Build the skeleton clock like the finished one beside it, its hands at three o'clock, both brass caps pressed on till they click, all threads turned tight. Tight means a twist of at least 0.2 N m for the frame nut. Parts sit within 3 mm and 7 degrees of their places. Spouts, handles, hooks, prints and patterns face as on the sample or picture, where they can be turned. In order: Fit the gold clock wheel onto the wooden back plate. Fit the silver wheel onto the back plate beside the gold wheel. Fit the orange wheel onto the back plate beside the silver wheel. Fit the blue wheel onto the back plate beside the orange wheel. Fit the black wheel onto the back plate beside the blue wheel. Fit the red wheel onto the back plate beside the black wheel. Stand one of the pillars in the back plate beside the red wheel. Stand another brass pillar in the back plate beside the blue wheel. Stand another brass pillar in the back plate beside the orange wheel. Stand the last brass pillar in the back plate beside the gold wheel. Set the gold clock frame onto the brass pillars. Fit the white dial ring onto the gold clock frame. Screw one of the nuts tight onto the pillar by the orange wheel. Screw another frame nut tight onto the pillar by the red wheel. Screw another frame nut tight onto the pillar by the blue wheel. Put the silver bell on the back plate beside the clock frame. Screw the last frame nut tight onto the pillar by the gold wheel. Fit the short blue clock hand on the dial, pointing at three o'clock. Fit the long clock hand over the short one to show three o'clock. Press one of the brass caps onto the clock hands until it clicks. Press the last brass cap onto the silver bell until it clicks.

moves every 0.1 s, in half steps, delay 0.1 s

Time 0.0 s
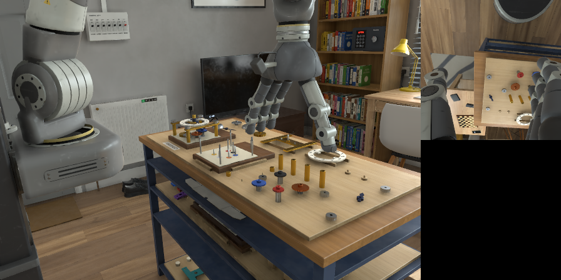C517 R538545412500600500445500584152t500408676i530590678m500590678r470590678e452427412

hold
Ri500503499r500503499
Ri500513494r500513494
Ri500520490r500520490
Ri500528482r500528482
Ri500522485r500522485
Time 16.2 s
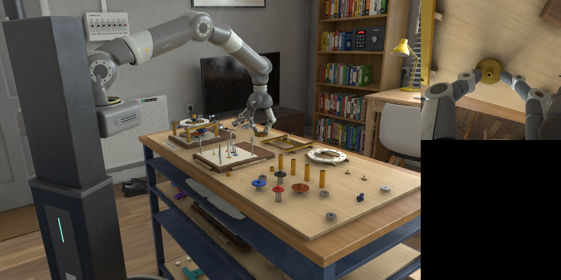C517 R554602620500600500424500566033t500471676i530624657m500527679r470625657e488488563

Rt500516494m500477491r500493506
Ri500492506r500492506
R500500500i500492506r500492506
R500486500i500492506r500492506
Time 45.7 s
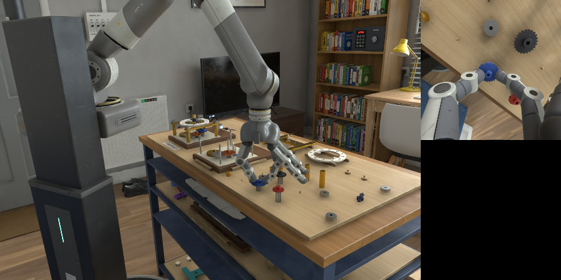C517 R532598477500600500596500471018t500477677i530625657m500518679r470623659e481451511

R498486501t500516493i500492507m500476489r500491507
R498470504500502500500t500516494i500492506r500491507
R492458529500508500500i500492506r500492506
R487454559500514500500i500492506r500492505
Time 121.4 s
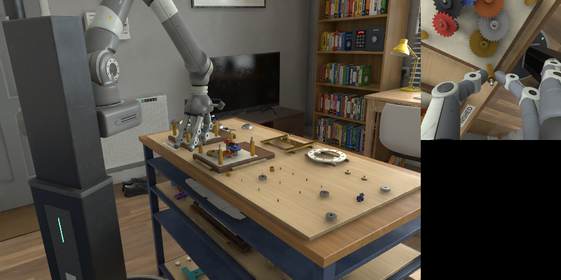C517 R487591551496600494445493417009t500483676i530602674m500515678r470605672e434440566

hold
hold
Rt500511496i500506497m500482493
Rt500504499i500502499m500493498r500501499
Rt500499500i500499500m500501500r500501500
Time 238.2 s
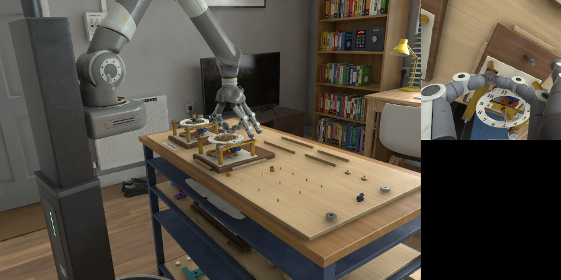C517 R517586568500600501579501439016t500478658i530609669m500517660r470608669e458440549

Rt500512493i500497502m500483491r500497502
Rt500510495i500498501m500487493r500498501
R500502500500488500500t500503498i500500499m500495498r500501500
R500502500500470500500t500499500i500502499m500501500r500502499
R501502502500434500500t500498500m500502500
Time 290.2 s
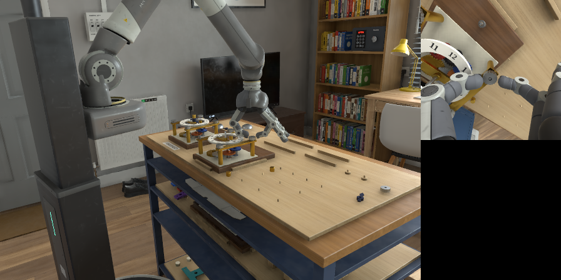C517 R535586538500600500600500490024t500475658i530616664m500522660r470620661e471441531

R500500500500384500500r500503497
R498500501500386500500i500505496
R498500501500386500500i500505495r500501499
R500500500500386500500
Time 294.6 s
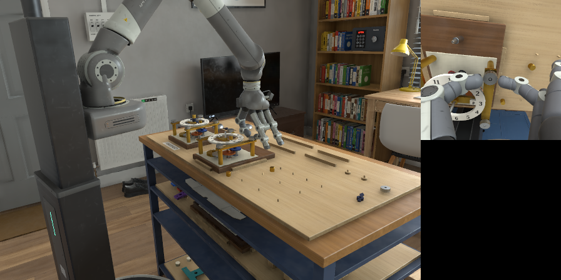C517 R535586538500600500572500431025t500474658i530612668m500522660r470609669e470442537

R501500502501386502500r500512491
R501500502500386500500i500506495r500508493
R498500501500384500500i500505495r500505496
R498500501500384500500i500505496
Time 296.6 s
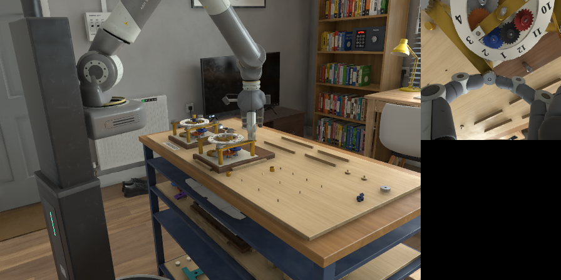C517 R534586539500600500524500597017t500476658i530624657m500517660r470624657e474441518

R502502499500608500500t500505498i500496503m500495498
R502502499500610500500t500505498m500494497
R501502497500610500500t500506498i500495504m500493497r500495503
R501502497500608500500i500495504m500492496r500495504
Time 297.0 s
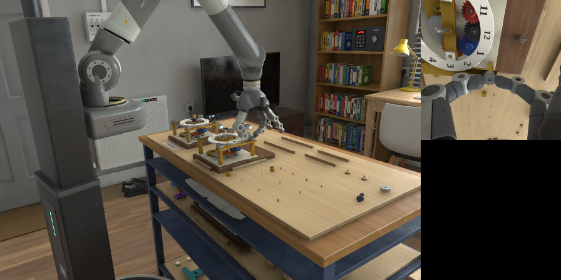C517 R535586539500600500588500548016t500477658i530619661m500517660r470619661e473441526

R499502498500604500500t500507497i500494504r500495504
R499502498500588500500i500496503m500491495r500496503
R499502498498568501500
R499502498498558501500t500508496i500498502m500489494r500497502
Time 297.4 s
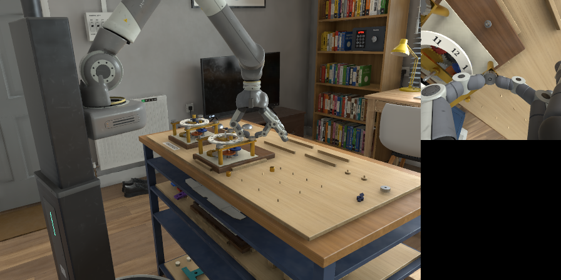C517 R535586538500600501596500473016t500478658i530613666m500518660r470614666e471441533

R499502498500558500500
R499502498500558500500t500509496i500497502m500487494r500498502
R499502498500558500500
R499502498500558500500t500510495m500486492r500497502
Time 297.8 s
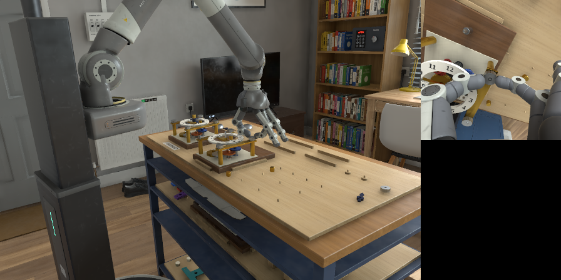C517 R535586538500600500575500434016t500478658i530612667m500518660r470611667e470442538

R499502498500558500500i500498501m500485492r500498501e496504517
R499502498500558500500
R497502499500558500500t500511494i500497502m500483491r500498501
R497502499498558501500
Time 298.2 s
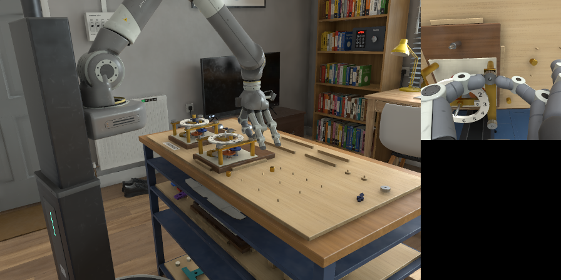C517 R535586538500600501538501408016t500478658i530609669m500517660r470609669e469443542

R497502499498558501500t500512494i500497502m500482490r500496502
R497502499500556500500
R497502499500552500500t500513493i500498501m500481489r500497502
R498502501500534500500
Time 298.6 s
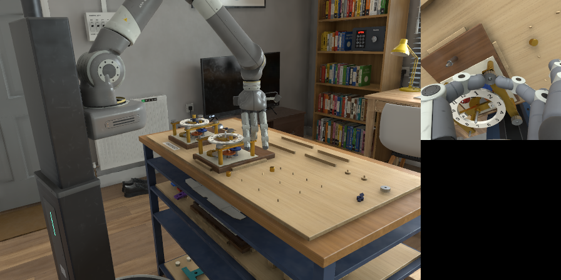C517 R534586538500600501489501401016t500478658i530606671m500518660r470605671e467445549

Ri500497501m500479488r500497502
Rt500514492i500497502m500478487
hold
Rt500515491i500497502m500477486r500497501
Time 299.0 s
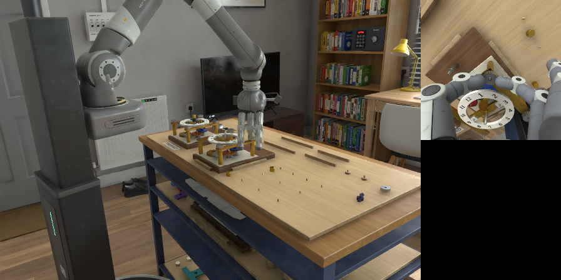C517 R534586538500600501479501402016t500478658i530603672m500518660r470603673e467445549

hold
R498502501498496501500t500512494i500499500m500481490r500498501
R500502500498486501500t500504498i500501499m500493497r500501500
R500502500500472500500t500499500i500502499m500501500r500502499
R500502500500440500500t500497500m500502500
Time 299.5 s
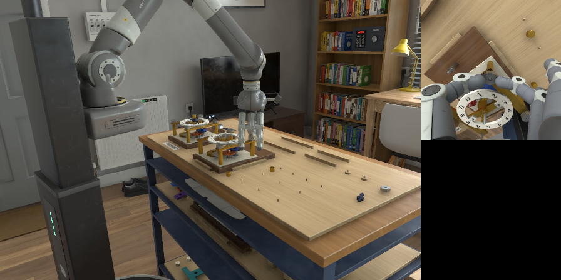C517 R534586538500600500483500401016t500478658i530601674m500518660r470600674e467445549

R500502500500410500500t500496500m500504500
R502500499500398500500t500496500m500504500
R502498499500396500500m500503500
R501498502500396500500t500499500i500508495m500502500r500509495
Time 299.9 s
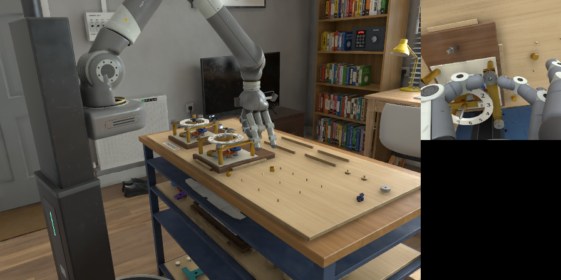C517 R534586538500600500541500409022t500475658i530603673m500521660r470602673e469443542

R501500502500398500500i500515490r500516490
R501500502501398502500t500501500i500516489r500518488
R501500502501398502500i500514490r500514490
R501500502500398500500i500509493r500508493
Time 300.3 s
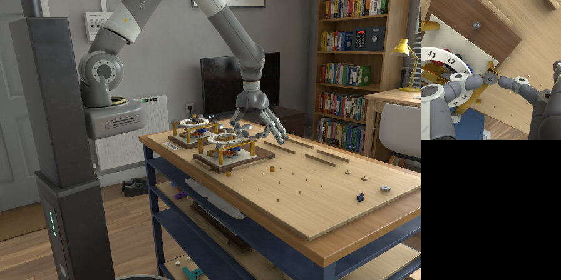C517 R535586538500600500594500466025t500474658i530615665m500523660r470615665e471442534

R500500500500404500500i500506495r500505496
R500498500500442500500
R500500500502482499500
hold
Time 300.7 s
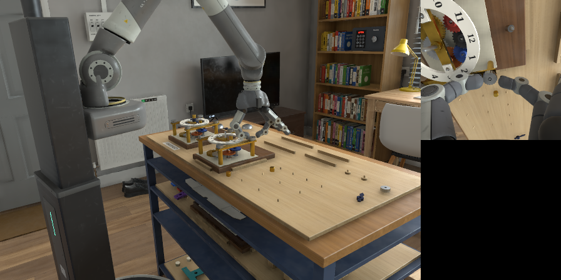C517 R535586538500600500595500530024t500475658i530624658m500523660r470624657e472441528

hold
R500498500t500504500m500495500
Rt500505500
R500500500498502501500m500495500
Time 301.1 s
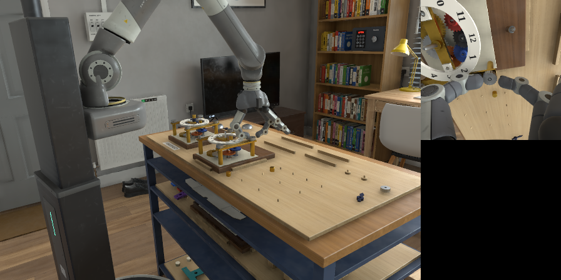C517 R535586538500600500595500530021t500476658i530624658m500521660r470624657e472441527

Rt500499500m500495500
Rt500502498m500494497
R500502500500504500500t500509494i500497503m500485491r500497503
R500502500500518500500i500494505m500487492r500494505
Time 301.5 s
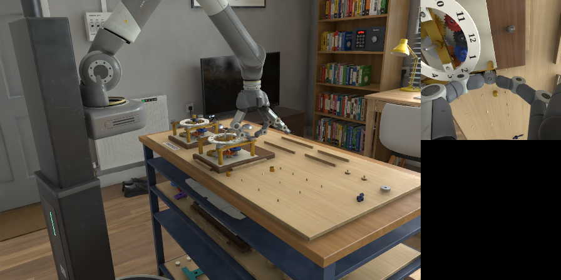C517 R535586538500600500596500529018t500476659i530624658m500518661r470624657e472441528

R500500500500532500500t500511495i500493506m500485492r500493506
R500500500500546500500i500494505m500484492r500494505
R500500500500558500500t500512494i500494505m500483491r500497502
R500500500500562500500i500496503r500498501
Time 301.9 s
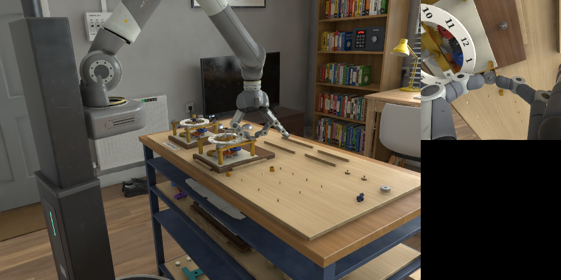C517 R535586538500600500600500507018t500477658i530618663m500518660r470616665e472441530

R500500500500562500500t500512493m500482489r500499501
R500500500500562500500
R500500500500562500500t500513493i500500499m500480489r500503498
R500500500499562498500
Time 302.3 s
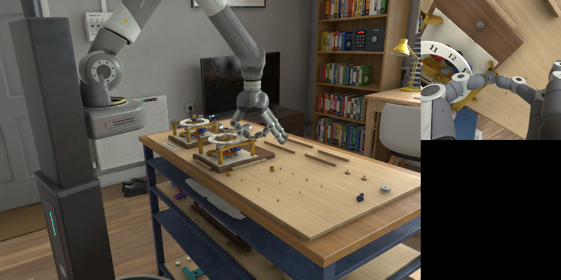C517 R535586538499600500592501460018t500477658i530611668m500518660r470611668e471442534

R500500500499562498500t500514492i500501499m500479488r500499500
R500500500500562500500
R500500500500562500500t500515491m500478486
R500500500500562500500i500504498m500477486r500495503
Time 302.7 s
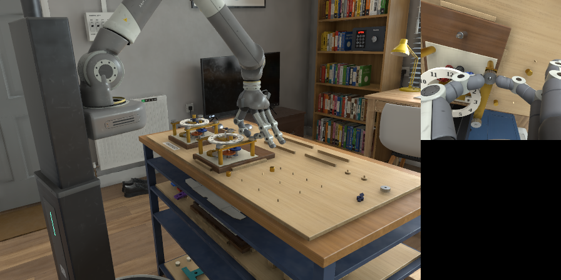C517 R535586538500600500563500422018t500477659i530607671m500518661r470611668e469443539

R498500501498562501500t500516491m500476485r500492505
R498500501498562501500
R498500501500562500500t500517490i500499500m500475484r500494503
R497500499500564500500i500495503m500474484r500496502e495506519
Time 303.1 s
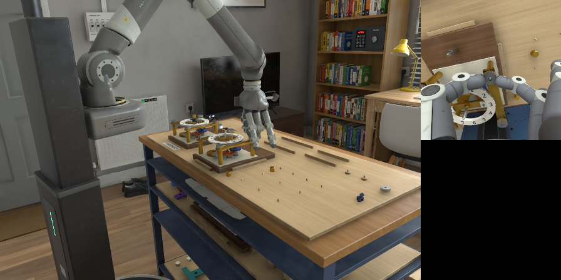C517 R535586538500600500520500402017t500478659i530610669m500518661r470605672e468444545

R498500501500560500500i500494504m500474483r500496502
R498500501500536500500i500493504m500474483r500495502
hold
Ri500497501r500496502
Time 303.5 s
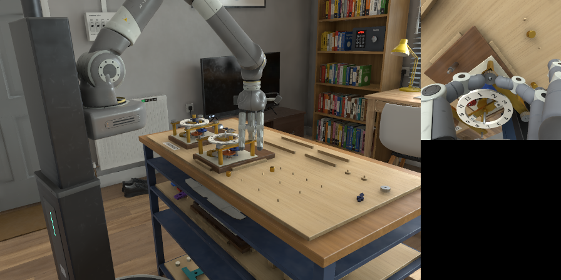C517 R534586538500600501481501402016t500478659i530604672m500518660r470600674e467445549

Ri500497501r500497501
Rt500513493m500479488r500499501
R498500501500490500500t500504498i500500501m500492497r500501500
R500500500500474500500t500499500i500502499m500501500r500502499
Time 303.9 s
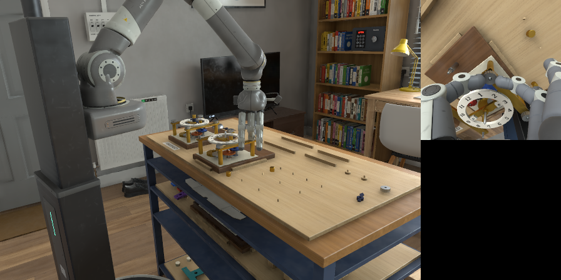C517 R534586538500600501481501402016t500478659i530599674m500518660r470595676e467445549

R500502500500440500500t500497500m500502500
R501502502500410500500t500496500m500504500
R503500501500400500500t500496500m500504500
R503500501500398500500
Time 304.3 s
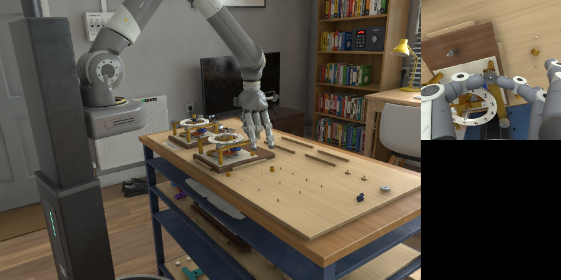C517 R534586538500600500532500405021t500476659i530601673m500520661r470597675e468444544

R500500500500398500500t500499500i500509495m500502500r500510495
R500498500500398500500i500515491r500516491
R500498500500398500500t500501499i500516489r500516490
R501500502500406500500i500512491r500516489
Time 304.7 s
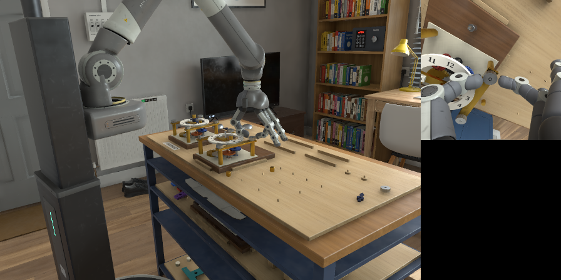C517 R535586538500600500590500456025t500474658i530612667m500523661r470608670e470442536

R500500500500442500500r500513490
Rt500501500i500504496m500500499
R500500500i500505496r500506495
Ri500505496
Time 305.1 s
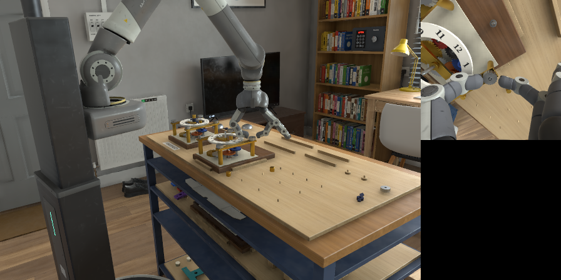C517 R535586538500600500600500491024t500475658i530616664m500523660r470622659e471441531

Rt500504500i500508493m500496500
Rt500505500m500495500
Ri500504496
Rt500499500m500495500
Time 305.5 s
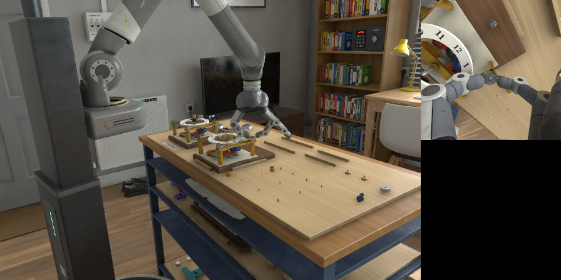C517 R535586538500600500599500490018t500478658i530621660m500519660r470625657e471441531

R502500499502502499500m500495500
Rt500505497i500502498m500491496r500497503
R500502500501504502500t500512493i500499501m500483489r500493506
R500502500501516502500t500518490i500495504m500476484r500493506
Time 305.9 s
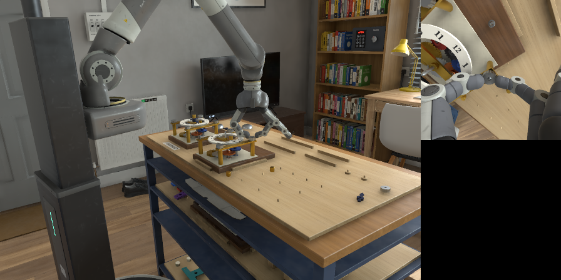C517 R535586538500600500599500489017t500477658i530620661m500517660r470624658e471441531

R500500500500532500500i500493505m500476484r500492506
R499500498500544500500t500519490i500492506m500474484r500492506
R500500500500554500500i500492506m500474483r500492506
R500502500498558501500i500492505r500492505
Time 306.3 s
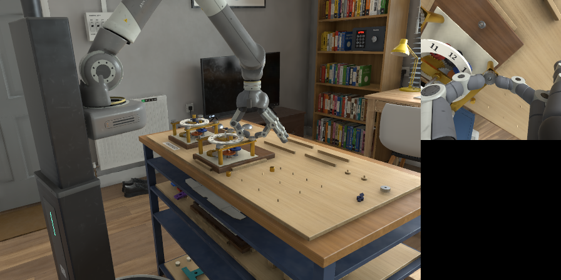C517 R535586538500600501593501464016t500478659i530612667m500517660r470614665e471442533

R500502500498558501500i500495503r500492505
R499502498500558500500i500498501r500492505
R499502498499558498500i500496502r500492505
R499502498499544498500r500492504
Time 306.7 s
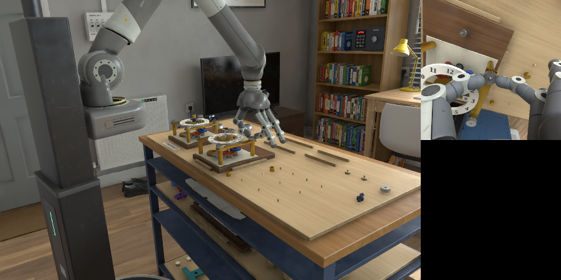C517 R535586538499600501570501428017t500477659i530606671m500518661r470605672e470442537

R500502500500528500500
R500502500500522500500t500519488i500496502m500472481
R500502500500522500500i500496502r500496502
R500502500498520501500
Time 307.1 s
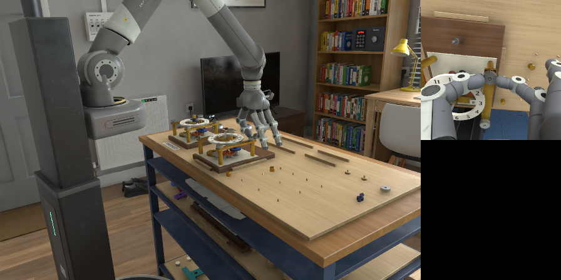C517 R535586538500600501553501415017t500477659i530601674m500518661r470598675e469443540

R500502500498522501500i500496502
R498502501500536500500
R497502499500550500500
R497502499500556500500
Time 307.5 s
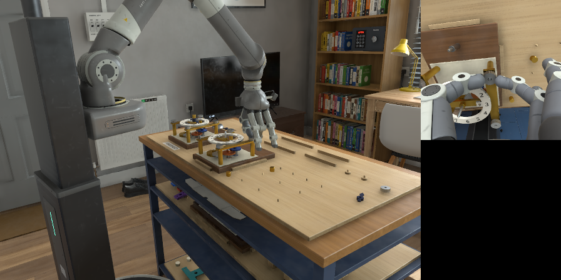C517 R535586538499600500532501405016t500478659i530597676m500517661r470595677e469444543

R500502500500558500500
R500502500500558500500
R498502501500556500500
R498502501499536498500
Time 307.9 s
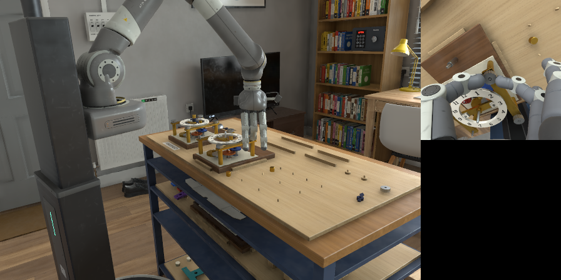C517 R534586538500600501491501400017t500478659i530597676m500518661r470595677e468445547

hold
hold
R500502500498490501500t500514492i500499500m500478487
R500502500498474501500t500505497m500492496
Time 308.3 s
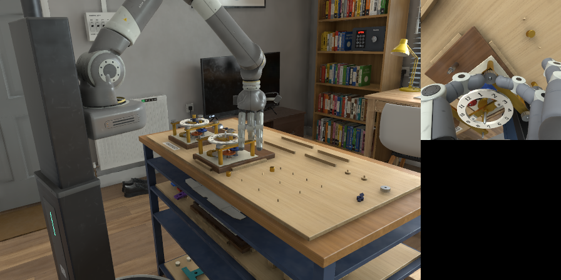C517 R534586538500600500484500401017t500478659i530597676m500518661r470595677e467445549

R502502499500442500500t500499500i500501500m500501500
R502504499500410500500t500498500i500501500m500502500
R503502501500398500500t500496500m500504500
R503500501500396500500t500495500m500505500
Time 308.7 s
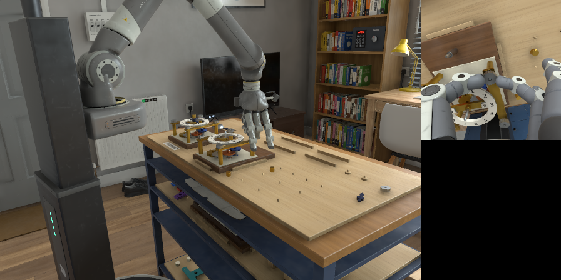C517 R535586538500600500532500405019t500477659i530597676m500519661r470595677e468444545

R500500500500398500500t500495500m500504500
R500498500500398500500t500498500i500510494r500511494
R501498502501398502500t500501499i500516491r500517491
R501500502501406502500i500516490m500500499r500519489
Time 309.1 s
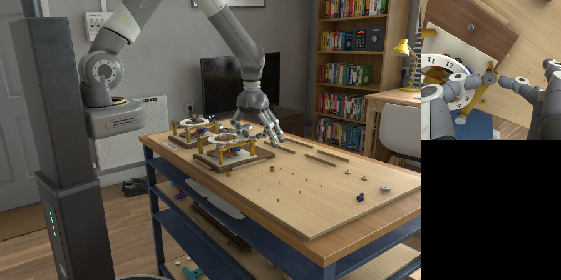C517 R535586538500600500590500456027t500473659i530601674m500523661r470599674e470442536

R500500500500442500500t500502499i500515490r500516489
R500500500i500511491m500499499r500512491
Rt500501500i500512490r500510492
Rr500507494
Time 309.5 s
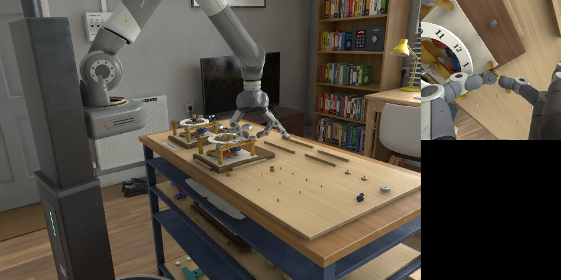C517 R535586538500600500600500491025t500474658i530618663m500523660r470619662e471442532

Rt500504500m500496500r500504496
Rt500505500m500495500
Rm500495500
R502500499502502499500t500499500m500495500
